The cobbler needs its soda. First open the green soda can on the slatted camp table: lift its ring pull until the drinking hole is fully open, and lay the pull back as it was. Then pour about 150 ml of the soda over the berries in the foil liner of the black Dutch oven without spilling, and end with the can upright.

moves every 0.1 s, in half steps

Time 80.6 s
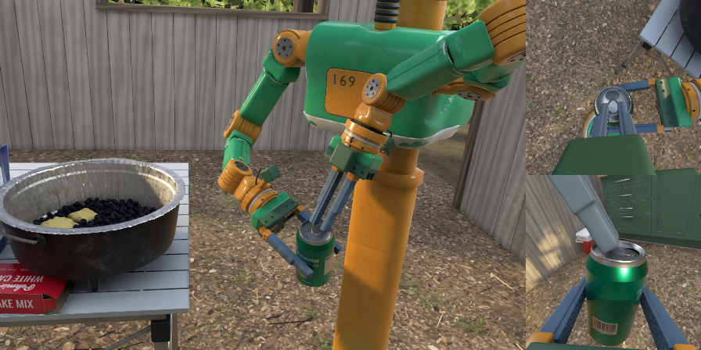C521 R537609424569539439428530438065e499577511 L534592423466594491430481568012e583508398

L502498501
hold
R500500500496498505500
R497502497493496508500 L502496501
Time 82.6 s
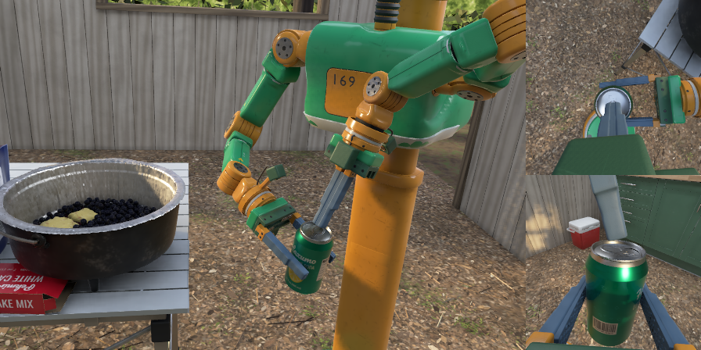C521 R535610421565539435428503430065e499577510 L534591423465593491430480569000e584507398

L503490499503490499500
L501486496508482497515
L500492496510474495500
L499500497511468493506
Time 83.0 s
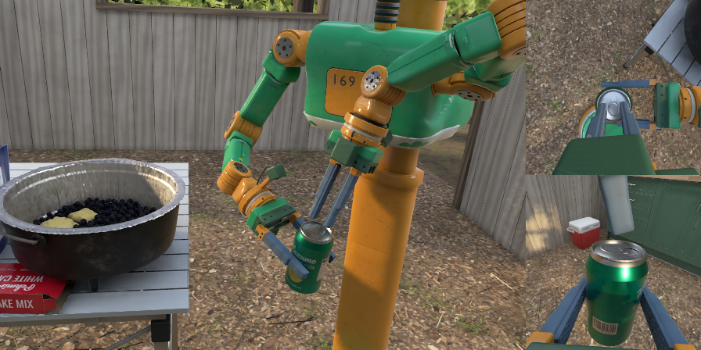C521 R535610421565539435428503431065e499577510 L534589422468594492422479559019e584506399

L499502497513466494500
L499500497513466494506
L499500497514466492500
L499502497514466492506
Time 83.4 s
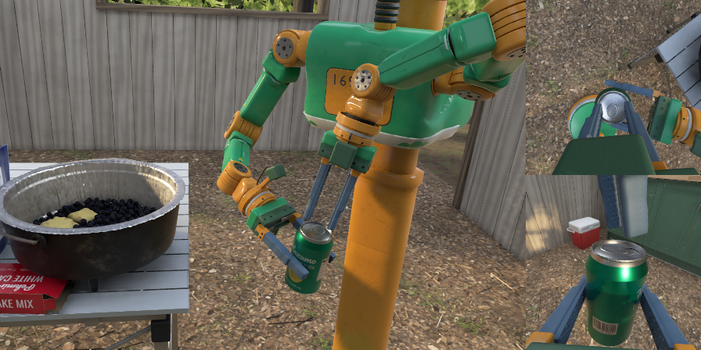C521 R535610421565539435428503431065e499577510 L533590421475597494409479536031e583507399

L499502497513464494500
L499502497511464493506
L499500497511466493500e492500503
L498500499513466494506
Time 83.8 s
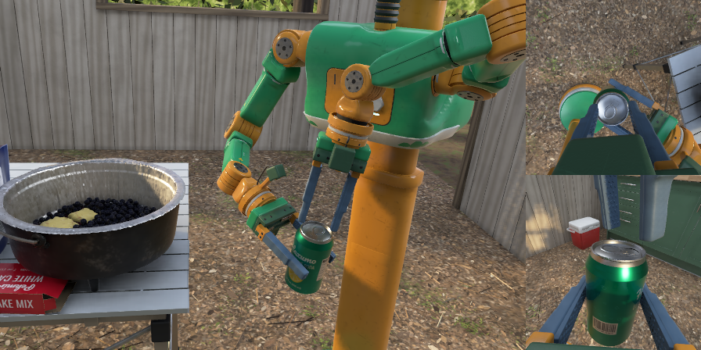C521 R535610421565539435428503431065e499577510 L533590421481598496403481513043e582508399

L498500499513466494500
L499502497513466494506
L499502497513466494500
L498500499513466494506
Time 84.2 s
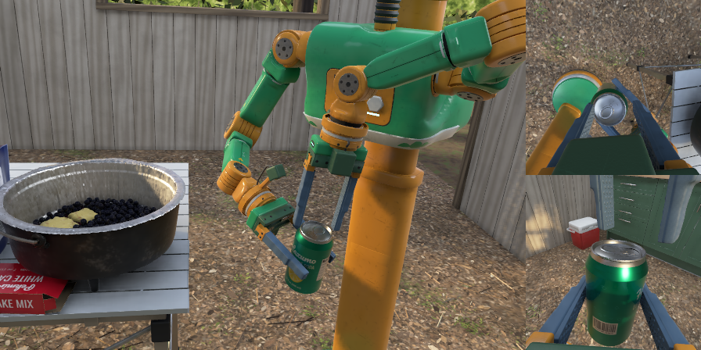C521 R535610421565539435428503431065e499577510 L532590420486599503402486484055e581509399

L498500499513466494500
L498500499512466492506
L498500499512466492500
L498500499513466494506
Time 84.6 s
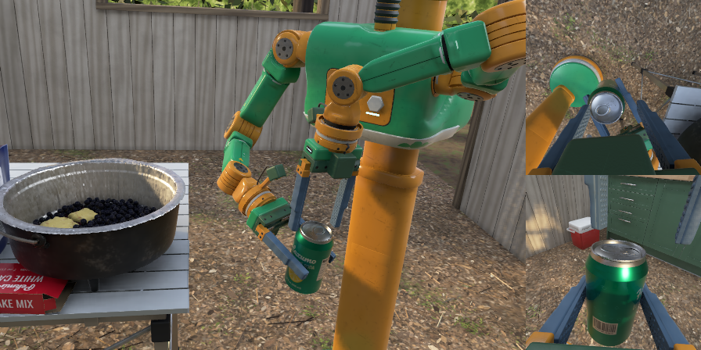C521 R535610421565539435428503431065e499577510 L531590419489599508408493462067e580511398

L498502499513464494500
L498502499513466494505
L496500499511468493500
L496502499510472495500
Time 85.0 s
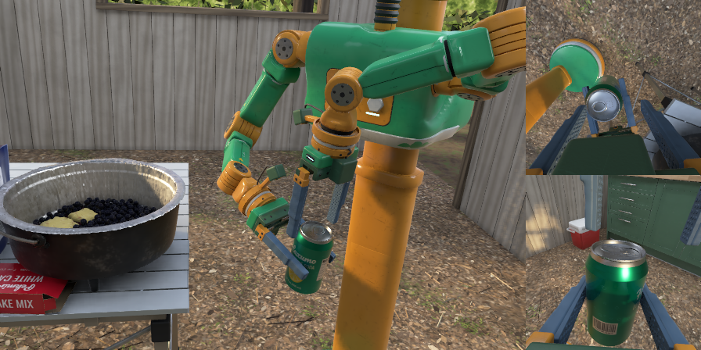C521 R535610421565539435428503431065e499577510 L530591419491598515420502440078e580512397

L497510501508478497500e496502500
L499514504503486497500e493502502
hold
hold
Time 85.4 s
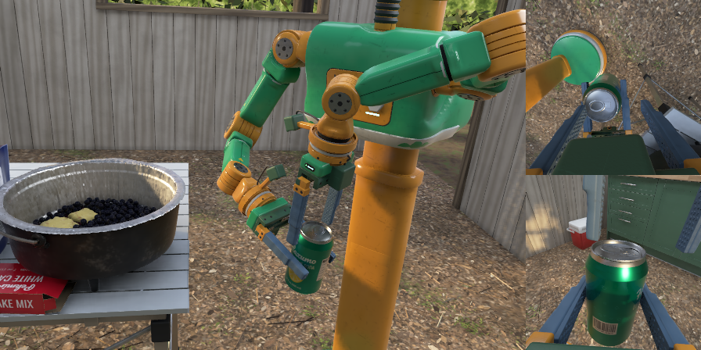C521 R535610421565539435428503431065e499577510 L530593419492598518429507429078e579513397

hold
L503504503502500501500
L502508505503500499500
L502510505
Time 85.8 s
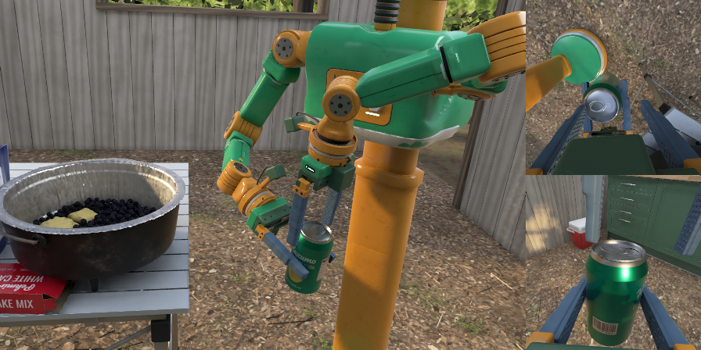C521 R535610421565539435428503431065e499577510 L530593419492598519429508430078e579514397

L501512503
L501510503
L501508503
L501506503
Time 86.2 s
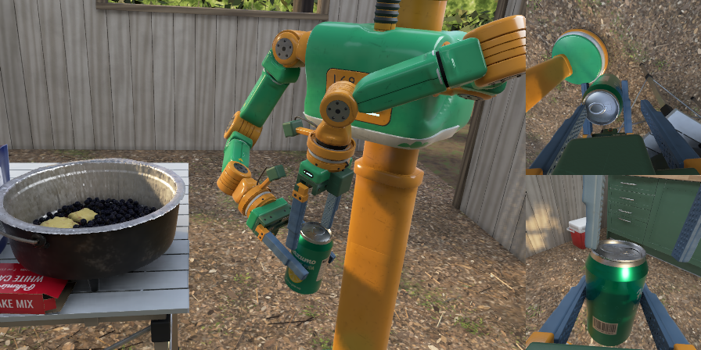C521 R534611421565539435428503430065e499577510 L530595420492598520429509430078e578515397

hold
hold
L500502500500500500500
L498502499503500499500
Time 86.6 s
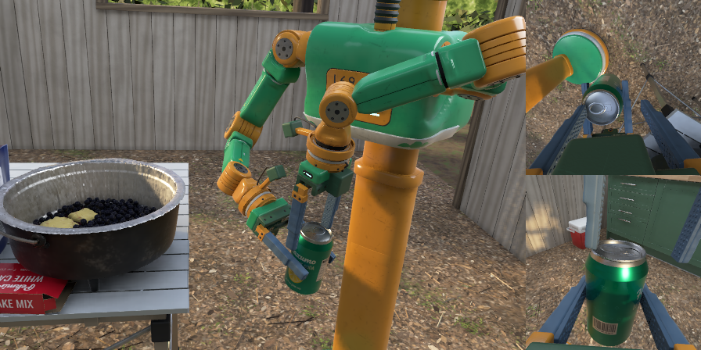C521 R535610421565539435428503430065e499578510 L530595420493598520429510430078e578515397

L498502499
hold
hold
L498500499
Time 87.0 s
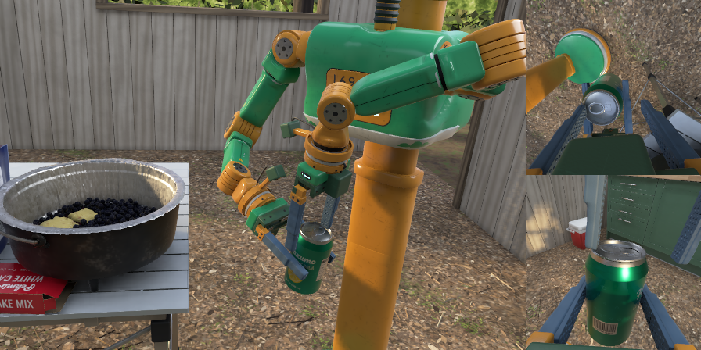C521 R534610421565539435428503431065e499577510 L529595420494597522429511430078e578516397

L497500497
L497502497
hold
hold
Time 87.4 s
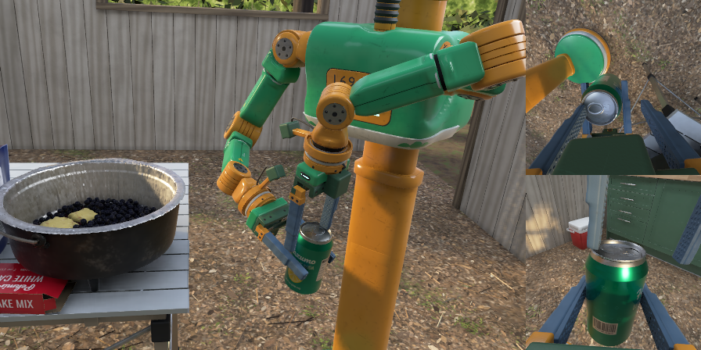C521 R534610421565539435428504431065e499577510 L529595419494597522429511430079e578516397

hold
L497500497
L495500496
hold
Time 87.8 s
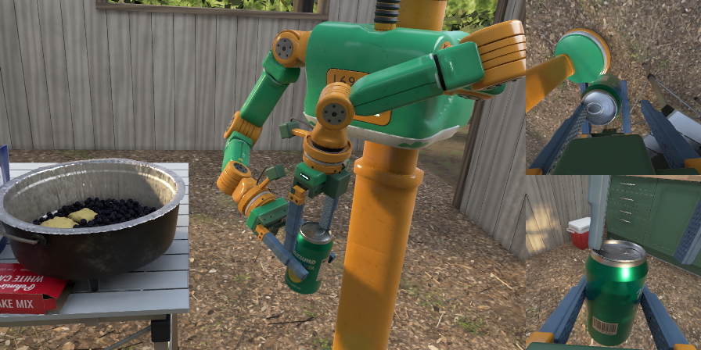C521 R534610421565539435428504431065e499577510 L529595419494597522429511430079e577516397

hold
hold
L499500497
L497498497
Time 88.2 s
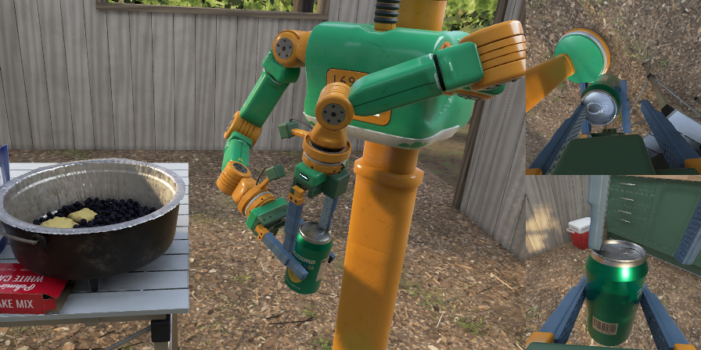C521 R534610421565539435428504431065e499577510 L529595419494597522429511430079e577516397

L496498494497500503500
L496498494494500504500
L497496497493498506500
L497494497495498509500
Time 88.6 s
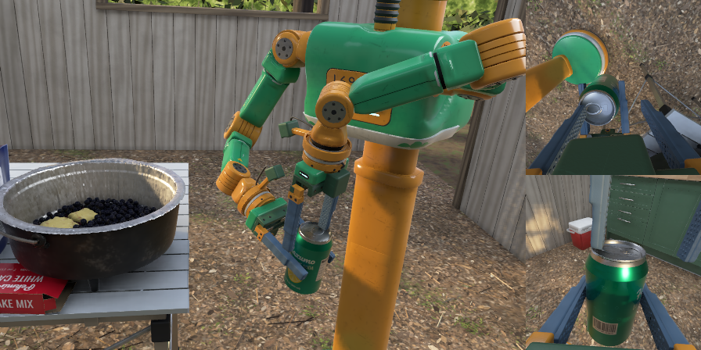C521 R534610421565539435428504431065e499577510 L528595418493598519429509430078e578515397

hold
hold
L502500501498500499500
hold
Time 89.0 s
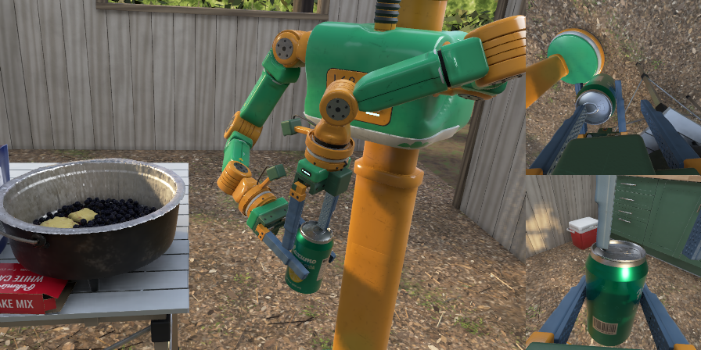C521 R535610421565539435428503431065e499577510 L528594418490598518429506429078e579515397

hold
L504486500499506502500
L507474498499512504493
L506478500499522504500
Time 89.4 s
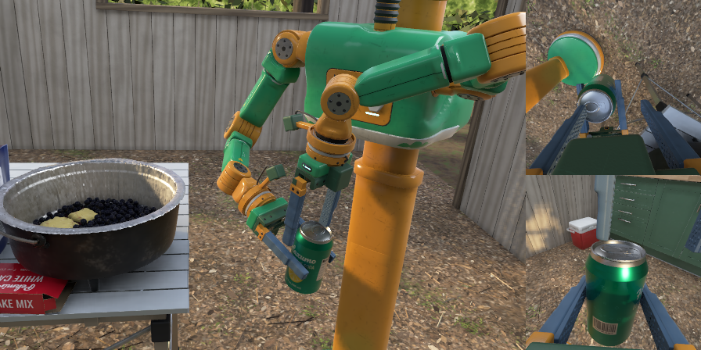C521 R534610421565539435428503430065e499577510 L528592417490598518426505432077e580513397

L507492505498532506488
L505498504497536507500
L505500504495538507495
L507498505496536505500
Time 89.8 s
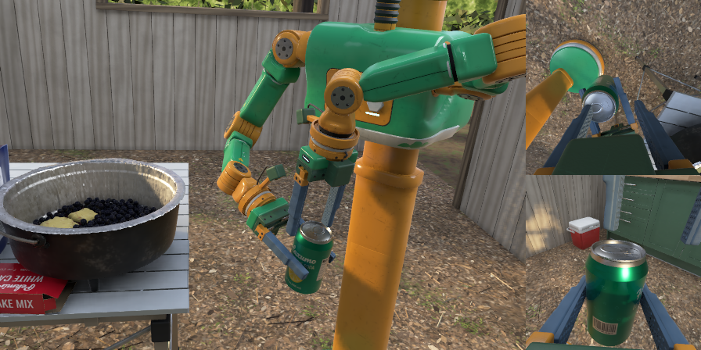C521 R535610421565539435428503431065e499577510 L529590418490598518412500452060e581514397

L506498507498536506495
L506498507497536507500
L507498505497538507494
L507498505495536507500e500498500
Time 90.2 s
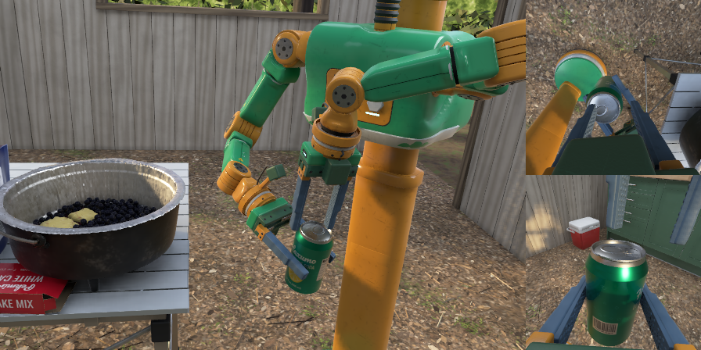C521 R535610421565539435428503431065e499577510 L530590419490598518403495477049e582515396

L505498504495536507495e500498500
R505498504504502495500 L504498506497536507500
R506498507510502491500 L506498507498536506494
R508498507513502488500 L507498505498536506500
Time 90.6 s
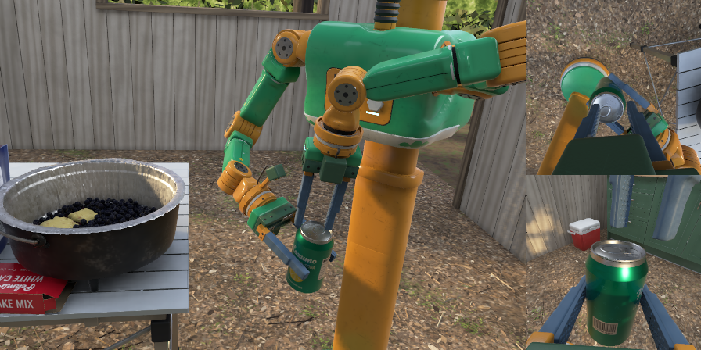C521 R535610422566539436428508431065e499577510 L531590420490598518401490503038e583515396

R508498507513504488500 L507500505495536507495
R508498507513504488500 L507498505495536507500
R507498509511504489500 L506498507497538507494
R507498509511502489500 L504498506498538506500
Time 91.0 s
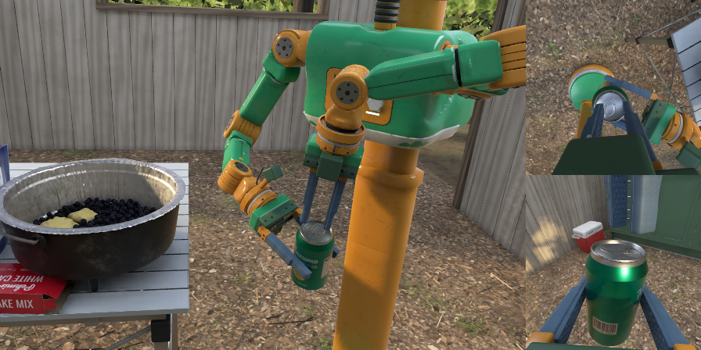C521 R536610423567539437427521435065e499577511 L532589420490598518406485530027e584516395

R508496507513502488500 L505498504497536507495
R508496507513504488500 L505498504495536507500
R508496507511504487500 L507498505495536507495
R508496507511504487500 L506498507498534506500
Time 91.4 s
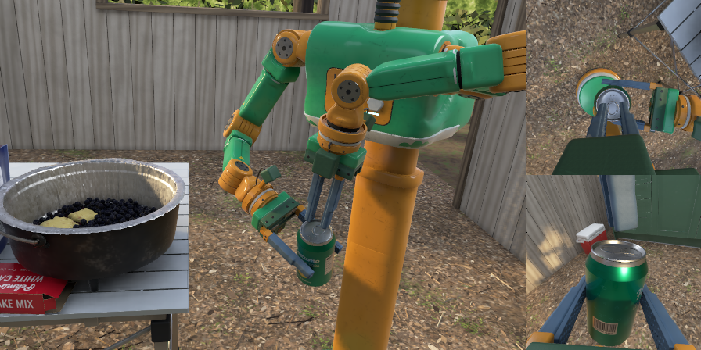C521 R538609424569539439428533439065e499577511 L533589421491598518418482554017e584517395

R509496505511502489500 L506500507498532506500e500500500
R505496504507502494500 L505508508499524504500e497498501
R503498503 L507516511499516504500e496504500
L505512508e498508499
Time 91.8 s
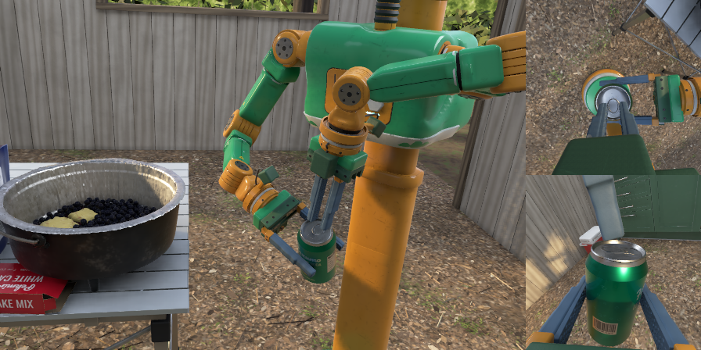C521 R539609425570538440429540442065e499577511 L534591423491598519429480568017e584517395

hold
hold
hold
L500504500500500500505
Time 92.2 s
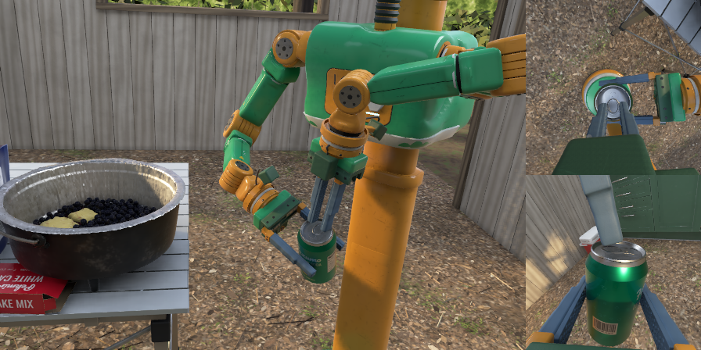C521 R539609425570538440429539442065e499577511 L534591423491598519430480569017e584518395

L498508499
L499510502
L500508504
L502508505
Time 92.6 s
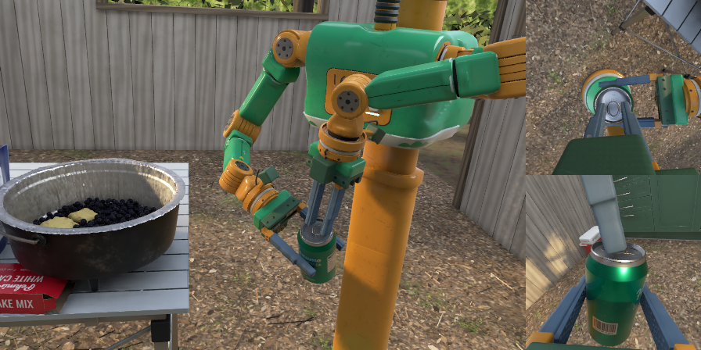C521 R539609425570538440429539442065e499577511 L533593423491598519430480569022e584519395

L502508505
L503508503
L504508506
hold
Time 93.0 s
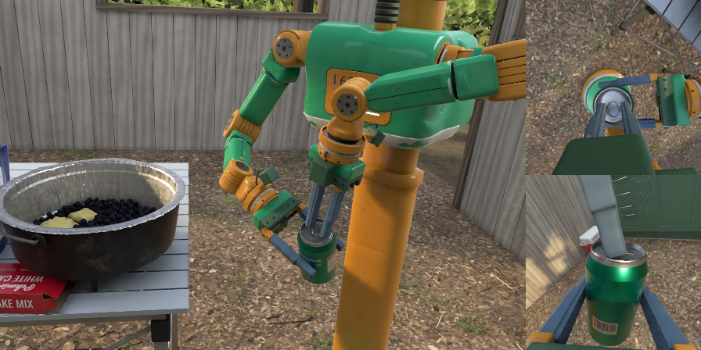C521 R539609425570538440429539442065e499577511 L533594423491598519430480569022e583519395

L503504503
hold
R501496498501500498500
hold
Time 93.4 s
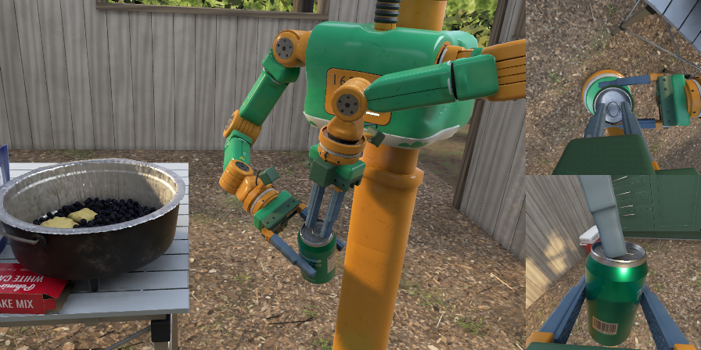C521 R539609425571538441429540442065e499577511 L534594423491598518430480569022e583519395

hold
L503502503500500500478
hold
R500496500
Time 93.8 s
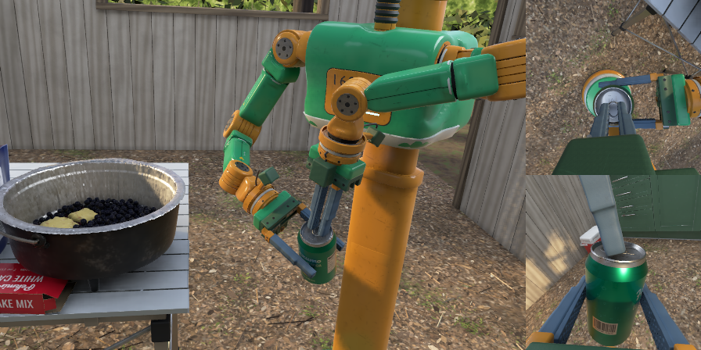C521 R539609425571538440429540442065e499577511 L534594423491598518430481569012e583519395

R500496500500500500500
R500496500
hold
L503502503
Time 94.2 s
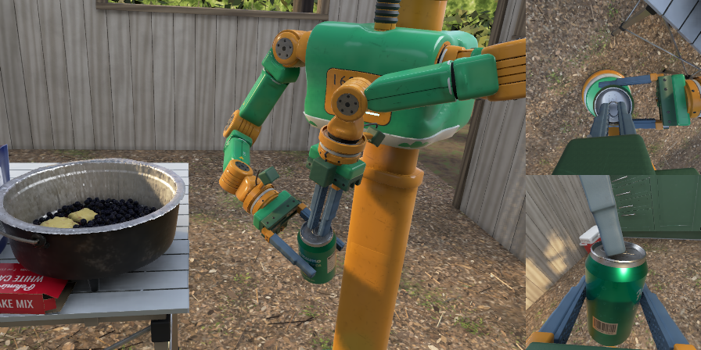C521 R539609425570538440429540442065e499577511 L534594423491598518430481569012e583519395

hold
hold
L492482486
L482464474
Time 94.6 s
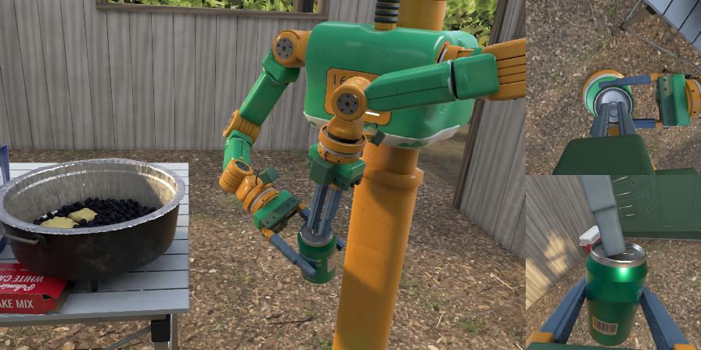C521 R539609425570538440429540442065e498577511 L533593423491598519430481569012e583519395

L484466475
hold
hold
hold
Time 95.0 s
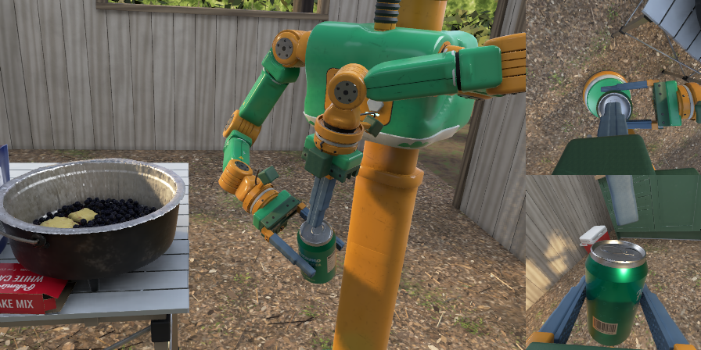C521 R539609425571538440429540442065e498577511 L531589419491598519430480569000e584518395

hold
hold
hold
hold
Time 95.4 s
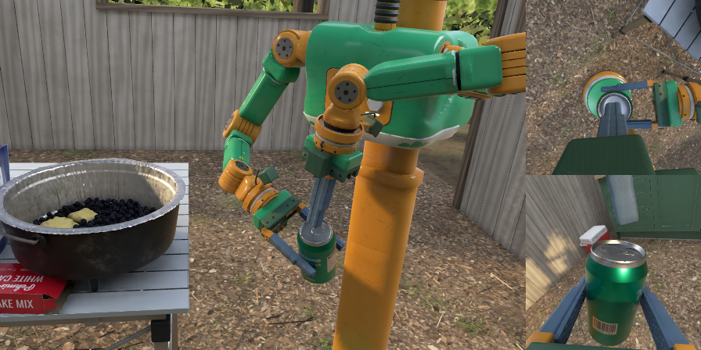C521 R539609425571538440429540442065e498577511 L531589419491598518430480569000e584518395

hold
R498500499494498504500 L506500507504502495515
R495502496489498511500 L510502512510502491500
R494502493486496514500 L515506516513502488500
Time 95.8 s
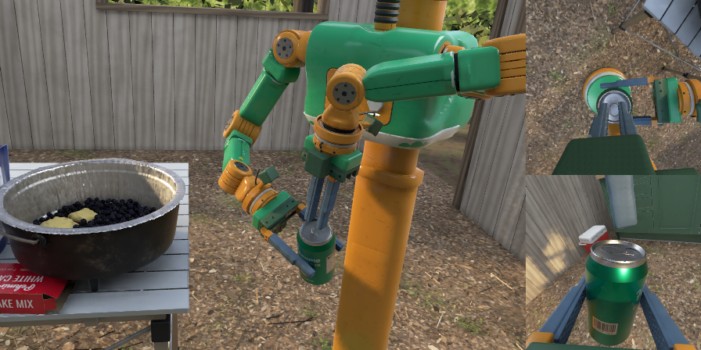C521 R538609424570538439428535440065e499577511 L532589420494597522430480569015e583519395

R493502495485496516500 L516508519514504486500
R493502495484496515500 L516508519514504486500
R493502495484496515500 L514508518511504487500
R496502494487496512500 L511508515511504489500
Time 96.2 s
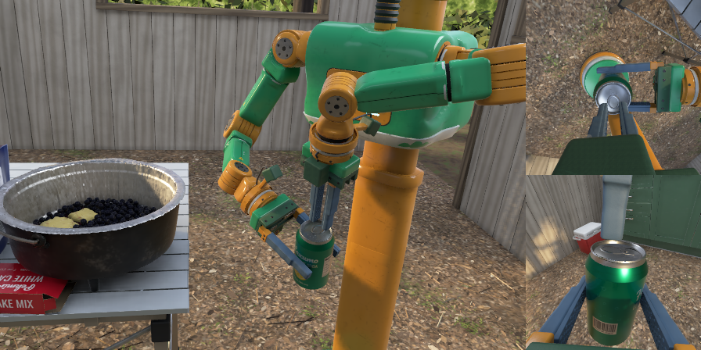C521 R536610423567539437427520434065e499577511 L535591424504595531430480568015e580522395

R497500497493498508500 L509508510507502492500
R498500499496500505500
hold
L503500503500500500500
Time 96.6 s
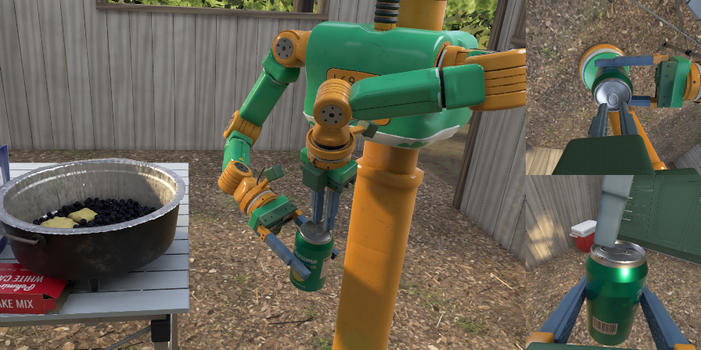C521 R536610422566539436427514433065e499577511 L536592425507594534430481568015e579523395

hold
hold
L501502503
L503506503498502499500
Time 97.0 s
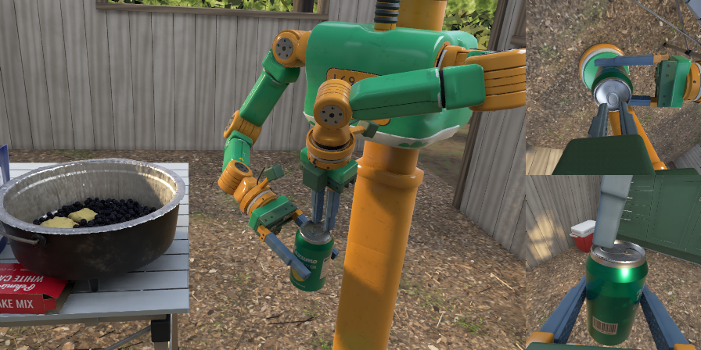C521 R536610422566539436427514433065e499577511 L536592425508594534430481568015e579523395

L502510505
L502510505
L501510503
L501510503
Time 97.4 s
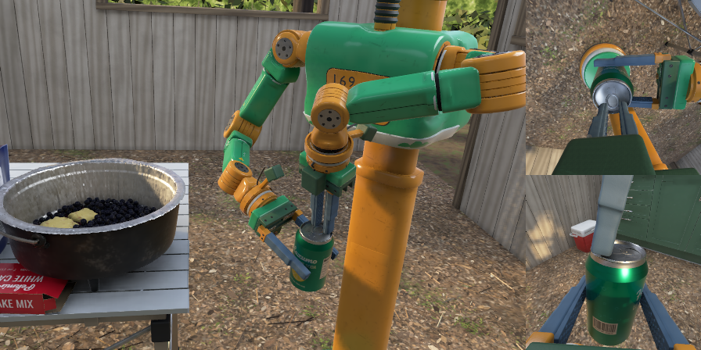C521 R536610422566540436427514433065e499577511 L536594426508594534430481569015e578524396

hold
hold
hold
L501504503500498500485
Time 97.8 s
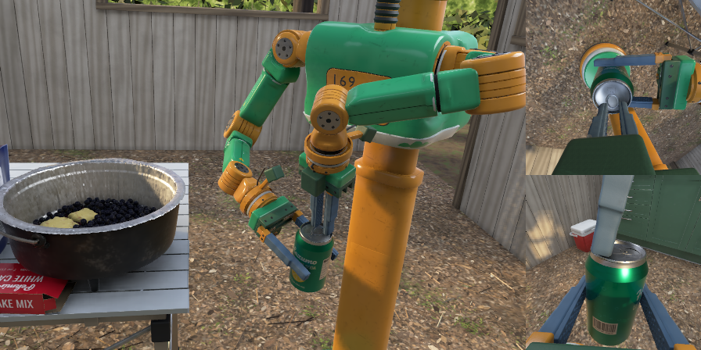C521 R536611422566540436427514433065e499577511 L536594426509594534430482569015e578524396

hold
hold
hold
hold
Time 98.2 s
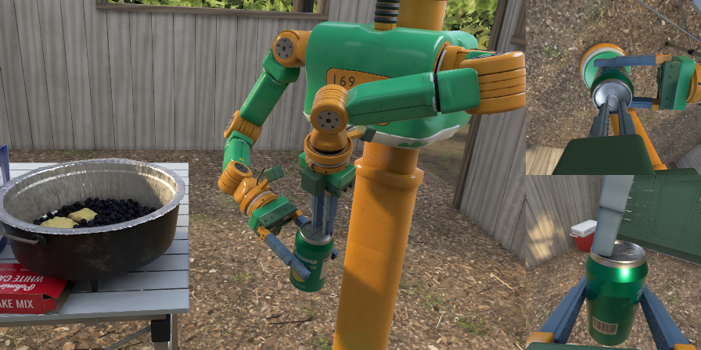C521 R536610422566539436427514433065e499577511 L536594426509594534430482569012e578524396

hold
L502502501
L502498501
R499498497496498505500 L502498501
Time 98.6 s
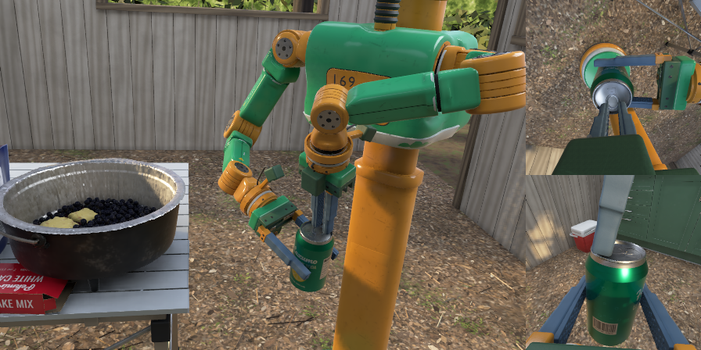C521 R536610422566539436427514433065e499577511 L536594426509594534430482569012e578524396

R497500497493498508500
R495500496490498509500 L502498501
R495500496490498509500
R495500496489496511500
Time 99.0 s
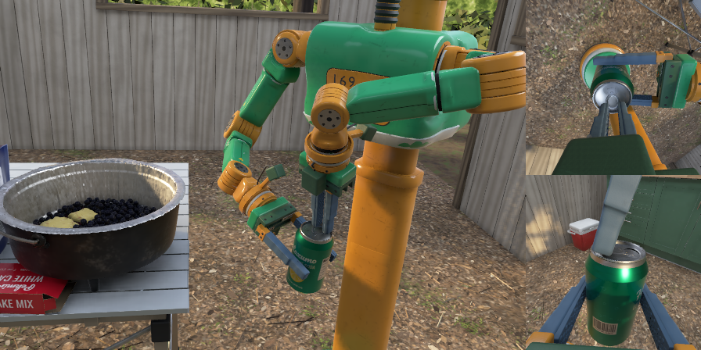C521 R535610421565539435428506431065e499577510 L536594426508594534430482569012e578524396

R497500497490498509500
R498500499493498506500 L502498501
hold
hold
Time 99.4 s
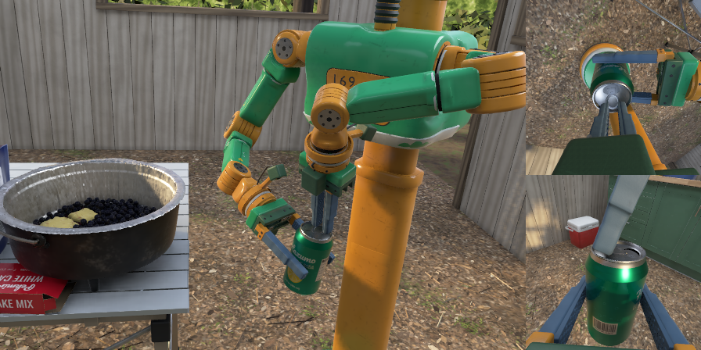C521 R534610421564539434429499430065e499577510 L536594426508594534430482569012e578524396

hold
R500500500496500505500 L502496501
R499500497493498508500
R497500497490498509500 L502496501
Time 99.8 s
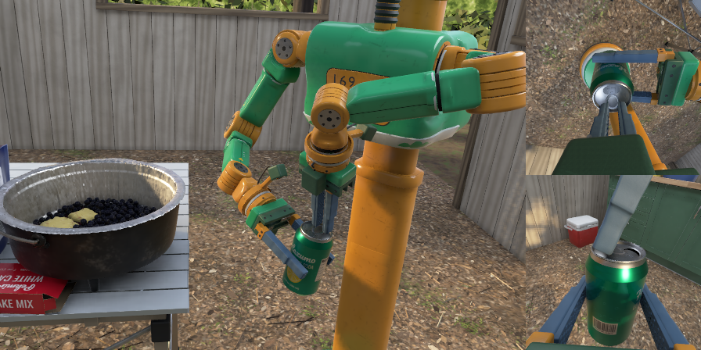C521 R534610420564539433429497430065e499577510 L536593426509594534430482569012e578524396

R497500497490498509500
R498500499493498508500 L502496501
hold
hold
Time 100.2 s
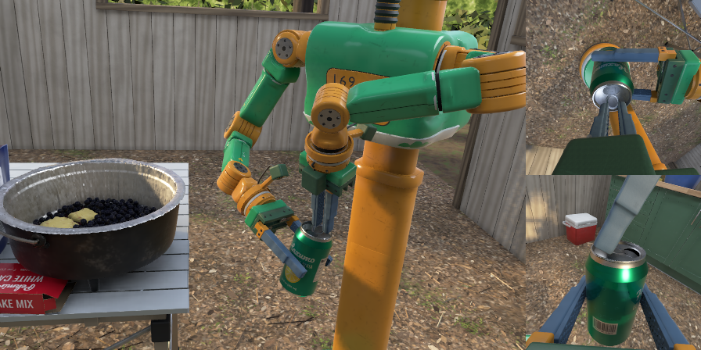C521 R533610420563539432430489429065e499577510 L536593426508594534430481569012e578524396

hold
R500502500497498503500
R498502499493498506500 L503494499
R499500497493498508500
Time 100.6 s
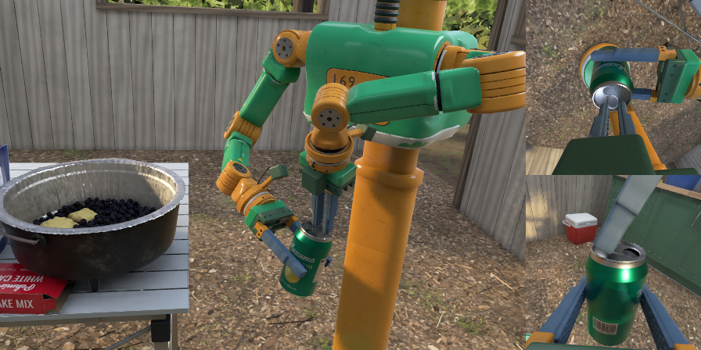C521 R533610419563538432431487429065e499577510 L536593426508594534430481568012e578524396

R498500499493498508500
L502494501
R499502502
hold
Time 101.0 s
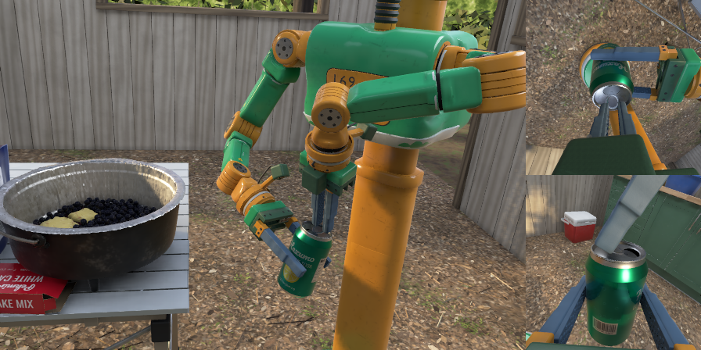C521 R532609419562538431432483429065e499577510 L536593426508594534430481568012e578524396

hold
R500504500497500503500
R500502500495498507500
hold
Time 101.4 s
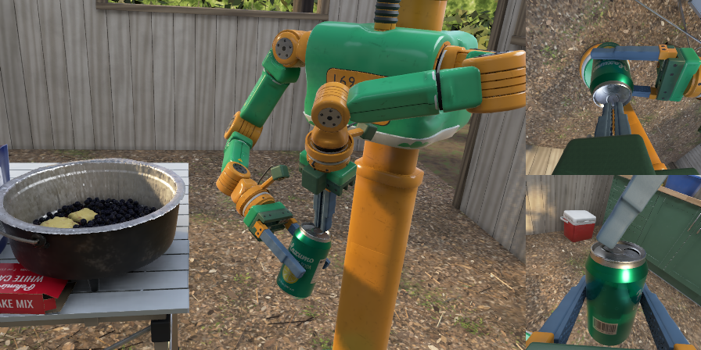C521 R532610419561538431433480429065e499578510 L536593426508594534430481569000e578524396

R500498500 L502498501
hold
hold
hold
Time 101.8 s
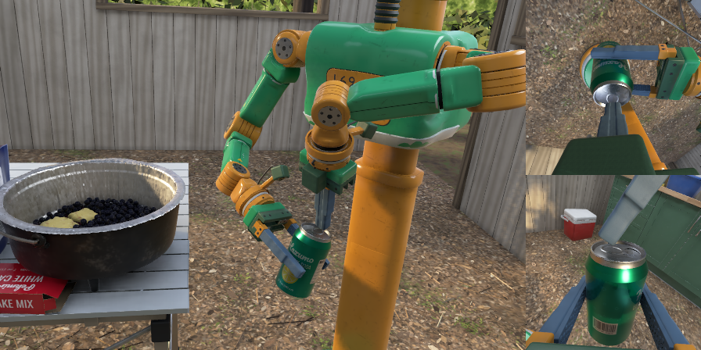C521 R532610418561539431433479429065e499577510 L536593425508594534430482569000e578523396

R505498504507502494500 L503496503505500493517
R509500510514504486500 L505494504509502486500
R511500511517504483500 L505492504512502485500
R511500511516504480500 L505494504514502486500
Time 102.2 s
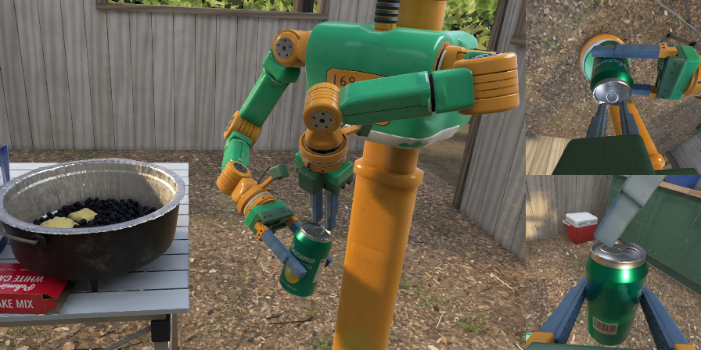C521 R533610420563539433430490429065e499577510 L536592426515591539429483568017e576525397

R509498510516504480500 L503496503513504488500
R511500511517504483500 L503498503513504488500
R511498511517502483500 L505498504514504486500
R510498508515502482500 L505500504511502487500
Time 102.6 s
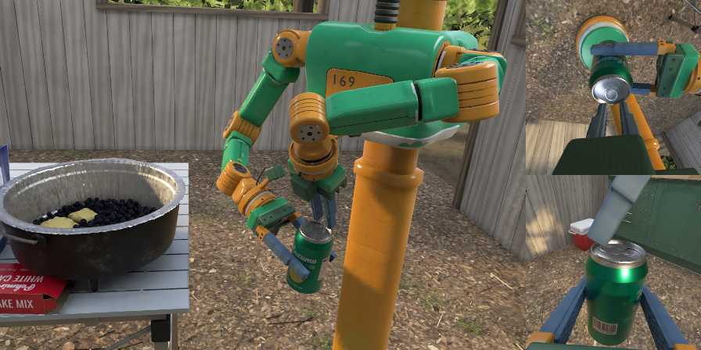C521 R535610422567539436428508431065e499577510 L537591426525584548429482568017e571528399

R507498505509502488500 L504500501507502492500
R505500504
hold
hold
